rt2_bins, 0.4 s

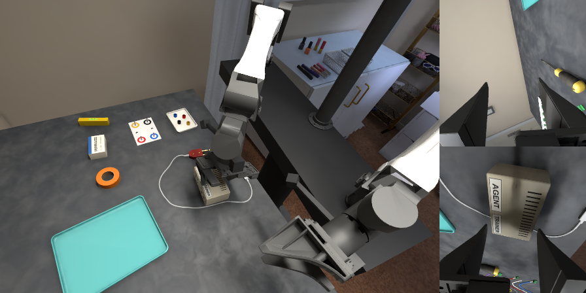R 391 102 63, 15 34 -93, -99 1 -16, 75. L 403 336 195, 95 13 -29, -30 9 -95, 75. Camera 569 392 601, -33 -56 -76, -92 37 13

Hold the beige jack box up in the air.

0 130 125 116 124 131 129 0 128 128 128 128 128 128 0
